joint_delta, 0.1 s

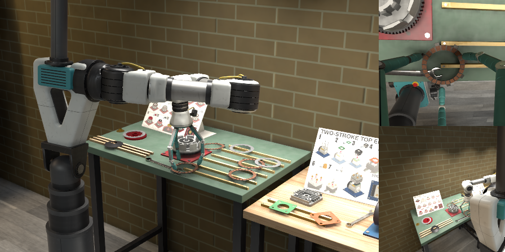R joints 89 75 -93 132 -101 86 6, 351 -271 32, 1 -6 -100, -62 -78 4, 95, tips 0 -53 199, 47 27 200, -47 27 199. Torso joints 261. Camera -1306 -1213 827, 83 46 -32, 48 -88 -1

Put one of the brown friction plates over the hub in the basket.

R487497494495485489501499t500500500i500500500m500500500
